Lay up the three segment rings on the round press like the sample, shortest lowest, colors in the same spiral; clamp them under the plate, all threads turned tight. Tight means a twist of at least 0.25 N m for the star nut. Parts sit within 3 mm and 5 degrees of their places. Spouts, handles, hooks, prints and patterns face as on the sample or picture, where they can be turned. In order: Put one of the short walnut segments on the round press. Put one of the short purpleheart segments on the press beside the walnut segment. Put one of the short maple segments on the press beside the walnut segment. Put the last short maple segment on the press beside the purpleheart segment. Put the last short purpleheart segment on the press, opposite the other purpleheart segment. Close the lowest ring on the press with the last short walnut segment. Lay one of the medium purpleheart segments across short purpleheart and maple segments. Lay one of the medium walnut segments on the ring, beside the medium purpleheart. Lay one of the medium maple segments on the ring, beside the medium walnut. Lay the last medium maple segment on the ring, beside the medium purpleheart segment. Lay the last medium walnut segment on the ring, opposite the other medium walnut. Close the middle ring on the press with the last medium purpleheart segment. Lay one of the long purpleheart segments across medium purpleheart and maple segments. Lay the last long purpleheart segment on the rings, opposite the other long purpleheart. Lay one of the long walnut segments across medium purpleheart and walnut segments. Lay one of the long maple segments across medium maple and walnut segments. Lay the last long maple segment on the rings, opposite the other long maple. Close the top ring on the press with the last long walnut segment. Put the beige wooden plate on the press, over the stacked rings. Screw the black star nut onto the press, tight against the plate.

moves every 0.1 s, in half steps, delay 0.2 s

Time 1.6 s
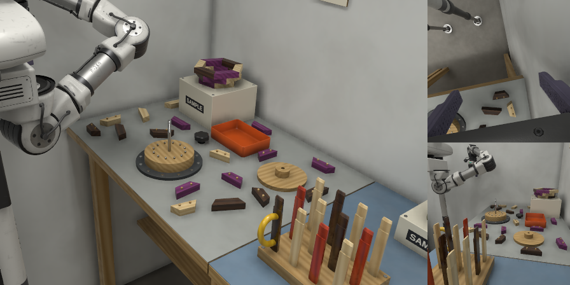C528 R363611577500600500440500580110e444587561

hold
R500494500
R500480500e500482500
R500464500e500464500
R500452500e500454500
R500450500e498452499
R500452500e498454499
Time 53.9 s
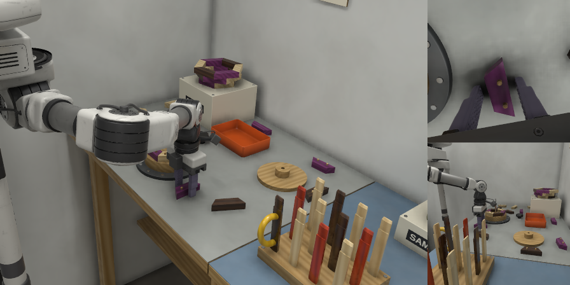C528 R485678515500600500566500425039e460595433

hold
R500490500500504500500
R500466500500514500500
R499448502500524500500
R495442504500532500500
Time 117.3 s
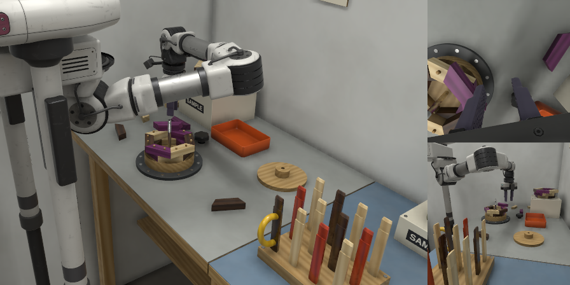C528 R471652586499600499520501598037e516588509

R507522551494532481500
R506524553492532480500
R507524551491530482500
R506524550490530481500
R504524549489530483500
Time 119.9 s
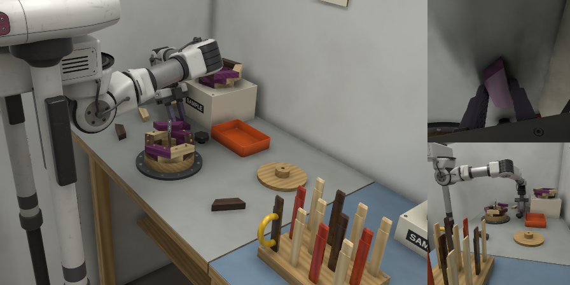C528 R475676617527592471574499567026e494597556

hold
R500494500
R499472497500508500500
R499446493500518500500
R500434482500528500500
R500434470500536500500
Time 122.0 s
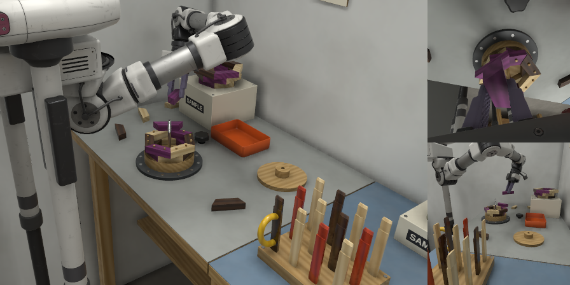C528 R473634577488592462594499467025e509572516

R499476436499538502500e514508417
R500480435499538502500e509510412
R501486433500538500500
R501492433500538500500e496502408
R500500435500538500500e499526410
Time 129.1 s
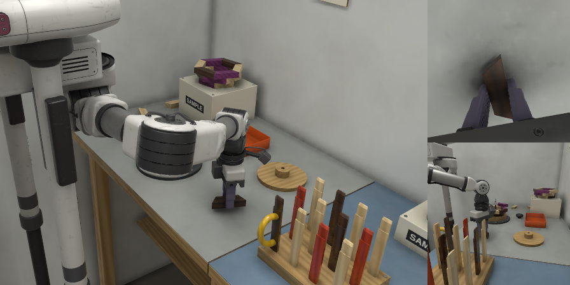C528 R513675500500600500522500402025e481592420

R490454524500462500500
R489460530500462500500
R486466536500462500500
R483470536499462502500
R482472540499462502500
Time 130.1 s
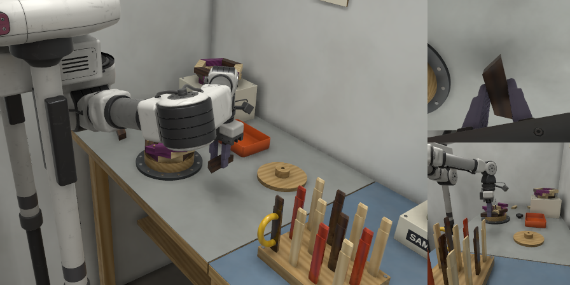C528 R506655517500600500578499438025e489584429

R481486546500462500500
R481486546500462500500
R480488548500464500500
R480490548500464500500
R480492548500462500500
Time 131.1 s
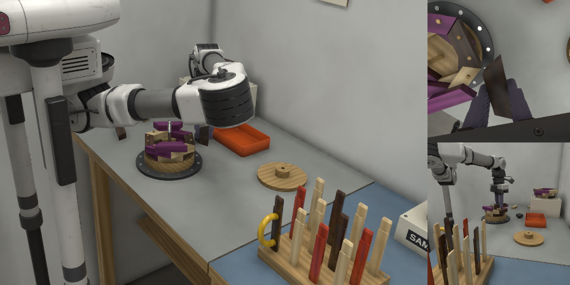C528 R495650542500600500600500502025e506583452

R480498548500464500500
R480500548500462500500
R480502548500462500500
R480504548500462500500e520516558
R480508548500462500500
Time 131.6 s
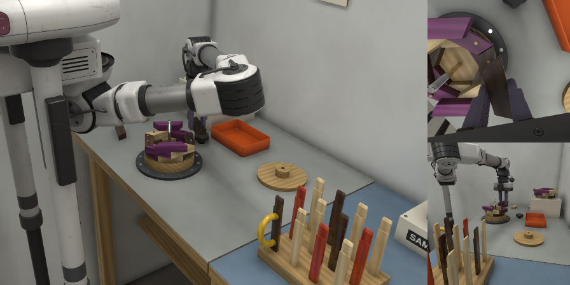C528 R490649555500600500593500537025e513584467

R480512544500466500500
R488508528500478500500
hold
hold
hold
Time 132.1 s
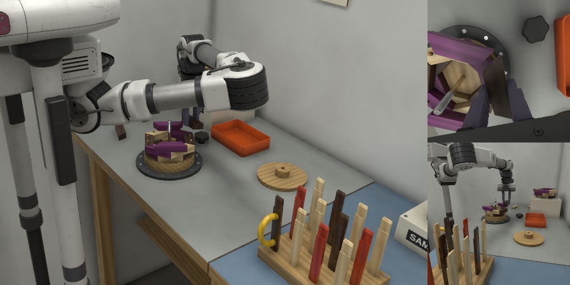C528 R486651565500600500580500561025e517587481

hold
hold
R496512500
R491522500
R489522499
R491518495
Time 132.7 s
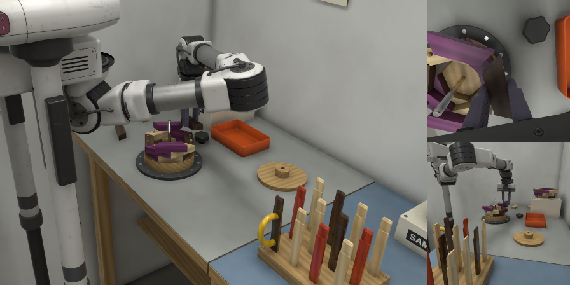C528 R485652565500600500580500560025e517587481

R496522495
R499526497
R500518500
hold
hold
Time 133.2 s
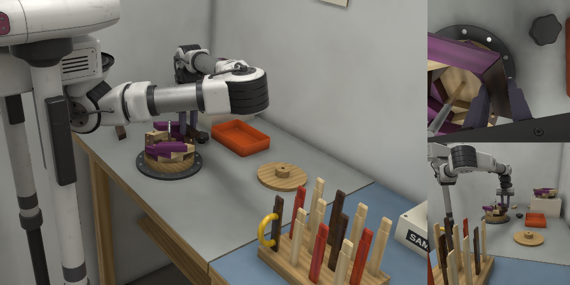C528 R484658564500600500580500560025e517590481

R500500500
hold
hold
hold
R500500500500500500512
hold
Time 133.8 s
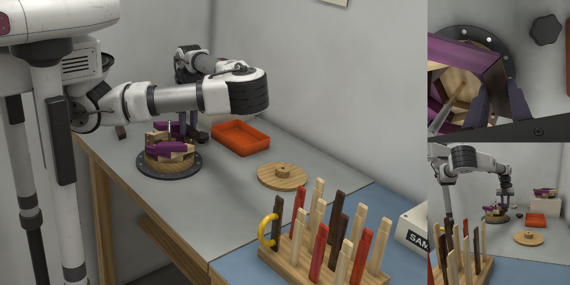C528 R484658564500600500580500560025e517590481

hold
hold
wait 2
R499488502
R498460504
R492436516500500500514
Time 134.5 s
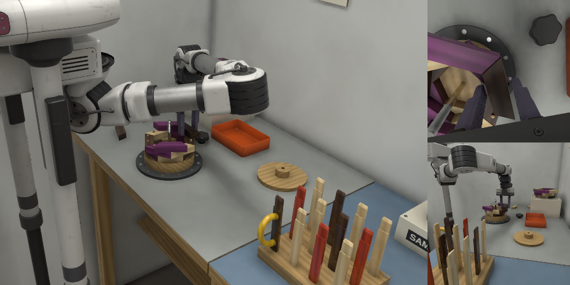C528 R484658564500600500580500560037e517590481

R475434544
R460446569498506499500
R451468585496518498500
R447488590494526495500
R443502592493528496500
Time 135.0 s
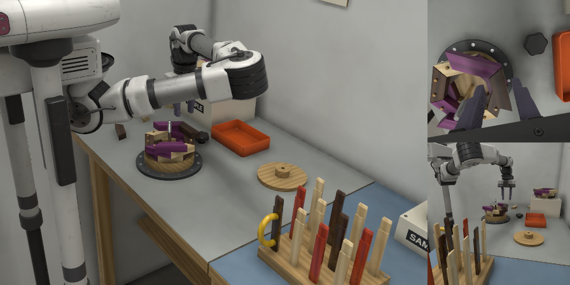C528 R479644572500600499581500559038e516583491

R445510593493530496500
R446516591493530496500
R445520589493530496500
R445526589495530497500
R448532588495530497500
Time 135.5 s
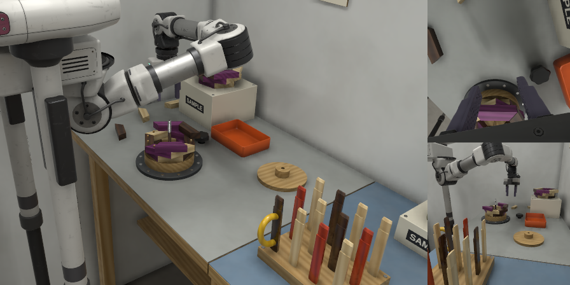C528 R465644597503600492593500536051e509578525

R449536586494528499500
R448542583492528498500
R450552580492530498500
R458560568494528499500
R471564548496524500500
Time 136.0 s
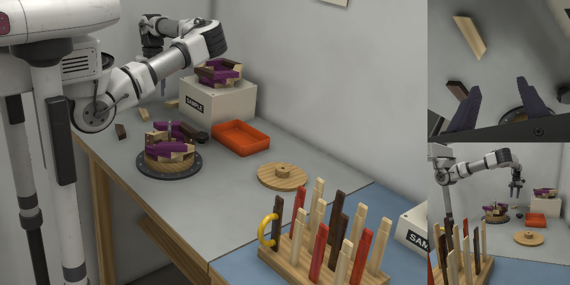C528 R451652620501599485600500510051e494584552

R484556528497518501500
R494532512
hold
hold
R501500498500500500500
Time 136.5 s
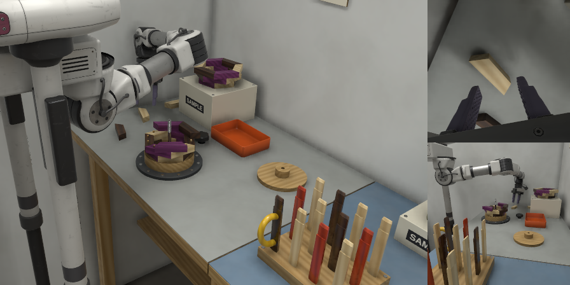C528 R444666632498598480600500491051e483594564

hold
hold
R501500498
hold
hold
hold
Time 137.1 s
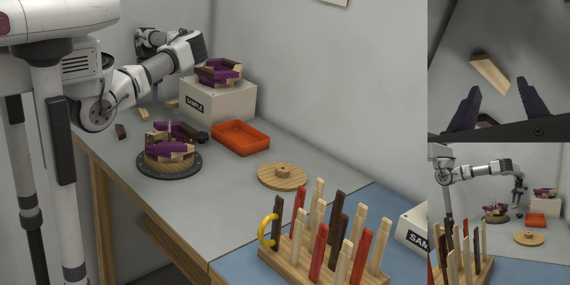C528 R444666632498598480600500491051e484594564

R496526500
R491550500
R491556500
R496542500
R498522499
hold
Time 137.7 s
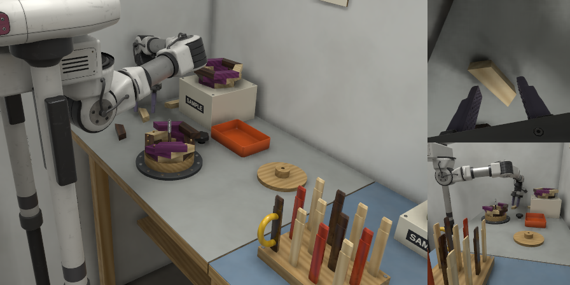C528 R443674632498598480600500491051e483598565

R502500501
R502500501500500500460
R502500501500500500460
R500500500500500500460
hold
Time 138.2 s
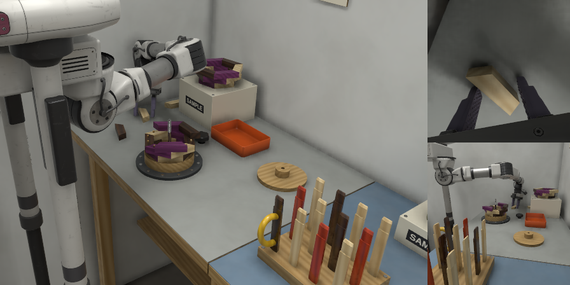C528 R443677632498598480600500491051e483600565

R500500500500500500460
R500500500500500500468
hold
hold
R501494498
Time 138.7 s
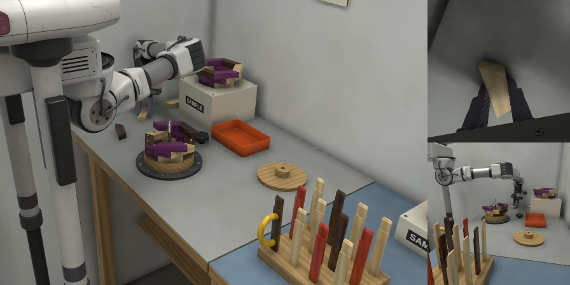C528 R443677632498598480600500491025e483600565

R501470489500502500500
R505442478500506500500
R508430450500510500500
R514432426500510500500
R516440412499510502500
R517444405497512501500
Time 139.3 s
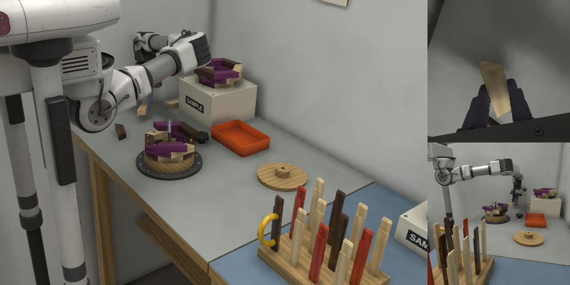C528 R443667627497598481599500487025e487593561

R517450401497512501500
R518454399498512499500
R517460398499512502500e545468413
R517462398499512502500e549496410
R519466397497512501500e545504408
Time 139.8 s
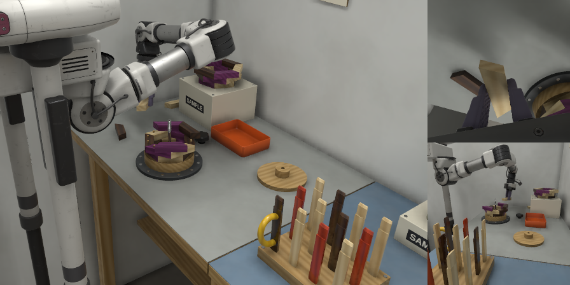C528 R448653601496598481597500477025e501580540

R520472396498512499500e536492404
R518480395498512499500
R517492398499512502500
R513518419499510502500
R509538444497508501500
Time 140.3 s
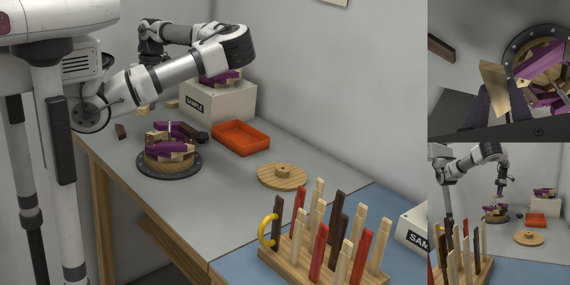C528 R452645574494598481594500466025e512577515

R505530473
R502510492500502500500
R500500500
hold
hold
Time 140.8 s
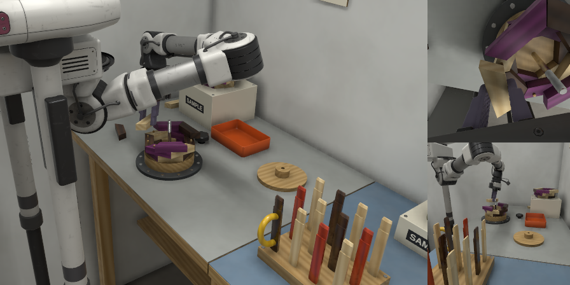C528 R454650561492598481592500460025e514578503

hold
hold
R499500502
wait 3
R502510501499498497500
R504520500499496497500
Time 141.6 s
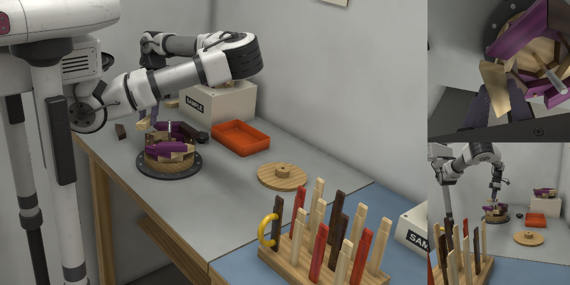C528 R454650561492598481592500460025e514578503

R505522498
R508520497
R506522497
R503526499
R500518500
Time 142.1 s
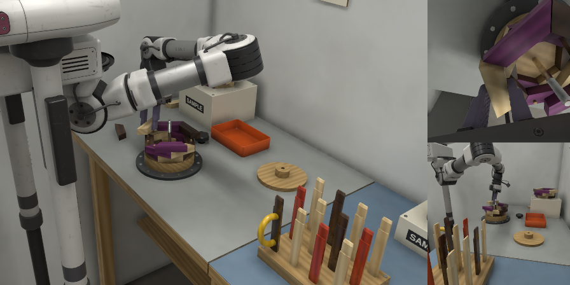C528 R455655561493598480593499462025e515579504

hold
hold
R500500500
hold
hold
hold
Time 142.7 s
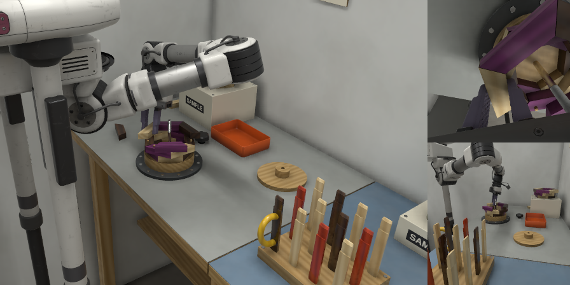C528 R456658561493598480592499462025e515581504

R500500500500500500512
hold
hold
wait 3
R499488502501502498500
R498458508504504497500
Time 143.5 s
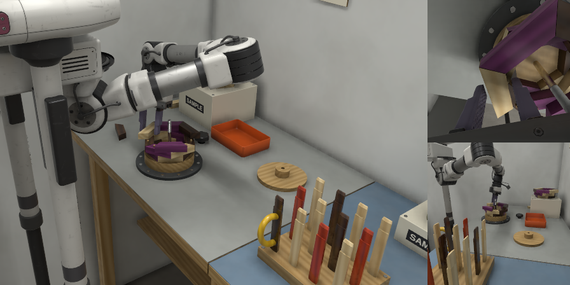C528 R456658561493598480592499462037e515581504

R490436524508508497503e496484500
R477440558513514496500e495504536
R465460590516518495500e486498571
R462482609515520492500e475488593
R466498613516520490500
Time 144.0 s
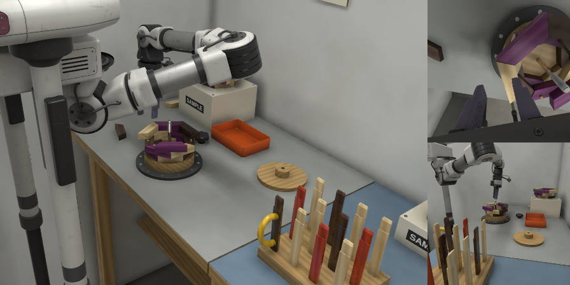C528 R452646569495599488589499455040e514578506

R474512615518520491500e468506592
R482518617518520491500e472532589
R489524618516522490500e469534585
R496528617515520488500
R504530615515520488500
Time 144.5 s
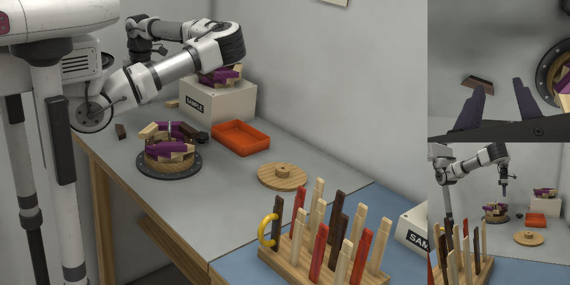C528 R446647599502600503579500439040e507579531

R514534613515520488500
R523536613516520486500
R530536612516520486500
R539536608515520485500
R551536603515520485500
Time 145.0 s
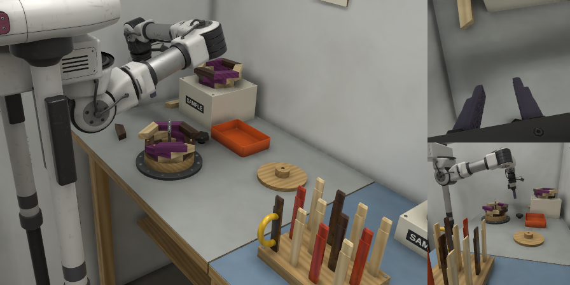C528 R448655630515598514567501425040e495584550

R560536597513520484500
R566534586513518484500
R566530568510516485500
R558522545508512488500
R534512522
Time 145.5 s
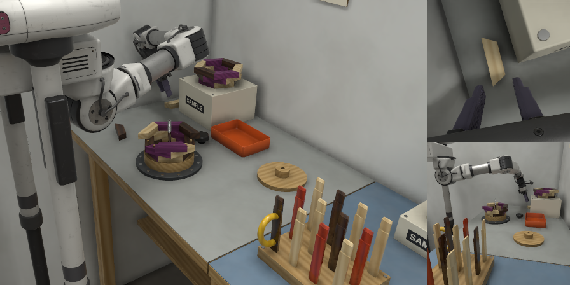C528 R463663655530593521553502415040e484591563

hold
hold
hold
R503526499
R504550497498500499500
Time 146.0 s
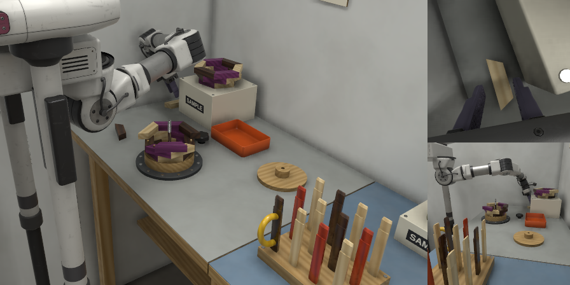C528 R468665659535591522549502413040e482594565

R501554498
R498540499
R498522499
hold
hold
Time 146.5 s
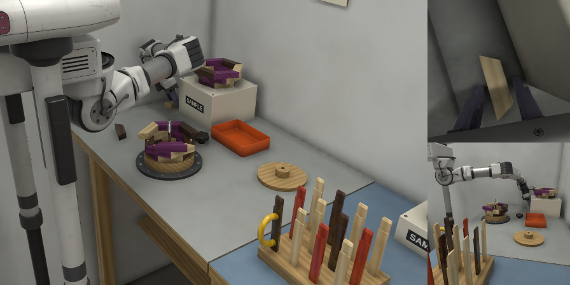C528 R469675659535591521549501413040e481599567

R500500500500500500460
hold
hold
hold
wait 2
R500496500500498500500
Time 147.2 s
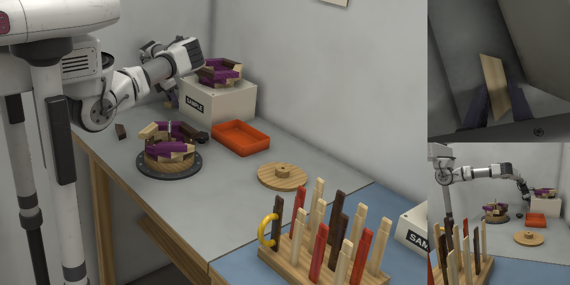C528 R469676659535591521549501413026e481599567

R496474495500490500500
R492452489500480500500
R487446477500470500500
R480452469500464500500
R478460464499462502500
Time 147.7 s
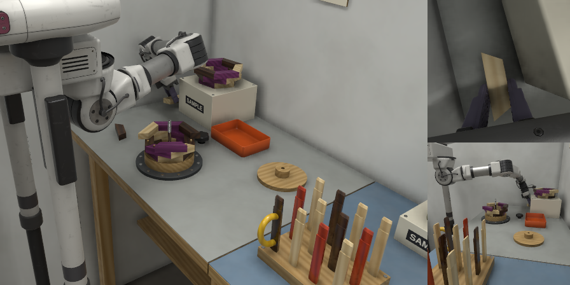C528 R467669657533591525558501418025e483596565

R476462463499460502500
R478462459500460500500
R478462459500460500500
R479462458499460502500
R480464456499460502500
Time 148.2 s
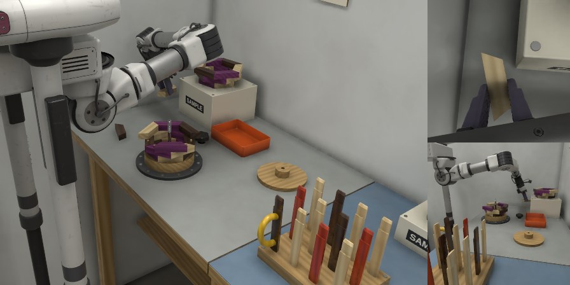C528 R461659647522591535583501444025e493587554

R483464455500460500500
R483464455500460500500
R483464455499460502500
R483466455499460502500
R485466454500462500500
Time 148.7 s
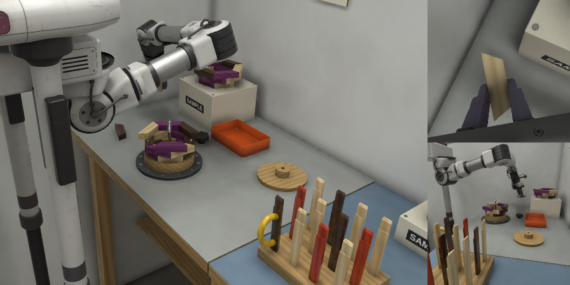C528 R456649635508591541598501478025e502581541

R486466452500462500500
R487466451500460500500
R488466449499460502500
R490466450499460502500
R493468449498460499500
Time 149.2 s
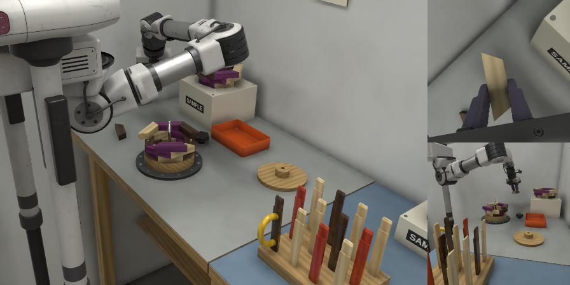C528 R452640622493591541599501515025e508579527

R493468449498460499500
R494468447500460500500
R496470446499460502500
R498470447499460502500
R499470445500460500500
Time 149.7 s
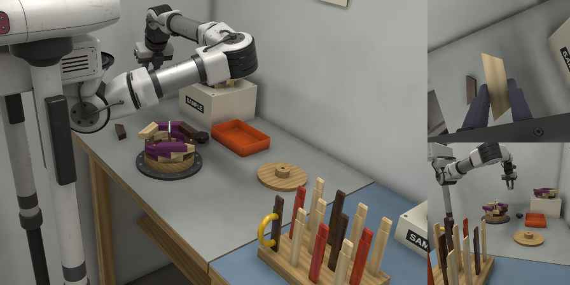C528 R450631608479591535587501549025e513581515

R500472444500460500500
R503472445498460499500
R506474445498460499500e510530476
R507474443500460500500e508530475
R510476442499460502500
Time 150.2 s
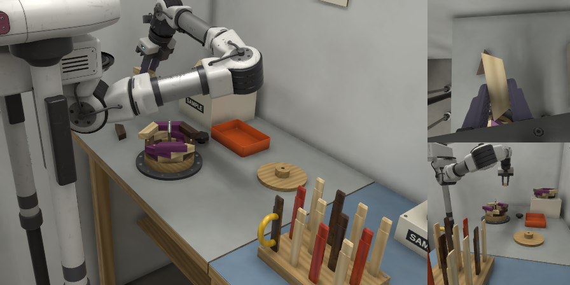C528 R450624594468591525563501577025e517587505

R513478444497460501500
R516480443498460499500
R519482442500460500500
R521486441500460500500
R527490444500460500500
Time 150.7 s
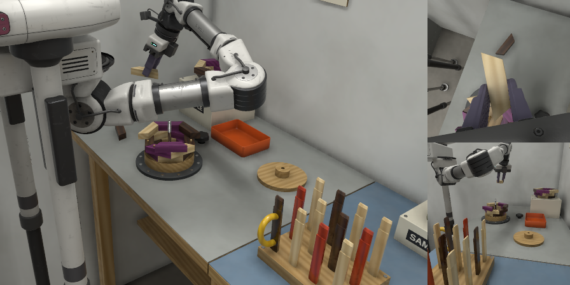C528 R453618578461591512531501595025e519594498

R528494445498460499500
R534500448498460499500e501514476
R536506449498460499500e499492463
R538512452500460500500e496480455
R541520456500460500500e493470452
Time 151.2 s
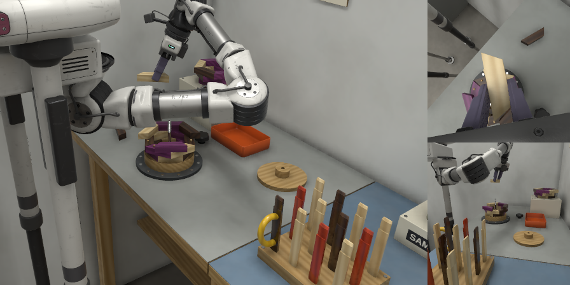C528 R461616563459591497494501600025e519600492

R543526461498460499500e493468458
R543532466498460499500e491464466
R540538471500460500500e490468475
R540542475500460500500e490468479
R539544482500460500500e491466486
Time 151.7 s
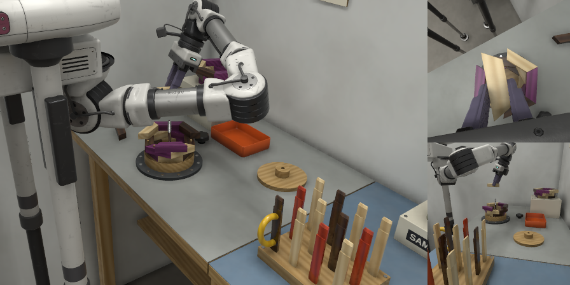C528 R471622553463591482459502591025e518593480

R536546487501460498500e491464495
R534550491501458498500e492462503
R533552492500458500500e498484512
R531552496500460500500e503500515
R529554497500460500500e502496519
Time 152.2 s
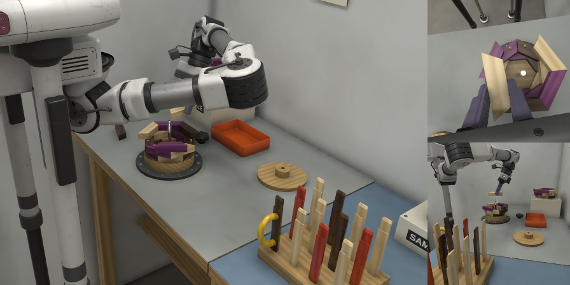C528 R481635548472591470428501570025e516584478

R528554499501460498500e502502522
R524552501501462498500e506514519
R515532501500476500500
R506512501
R500500500
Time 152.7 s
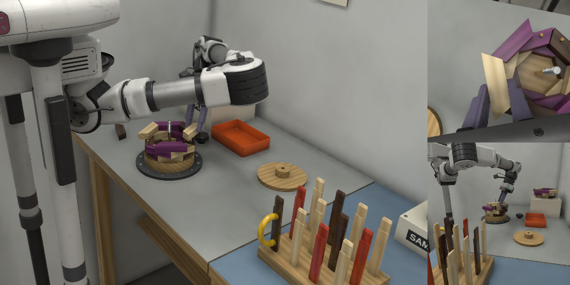C528 R488649548484591462409501541025e517585483

hold
hold
hold
R495510502499498502500
R492522503
R489524503
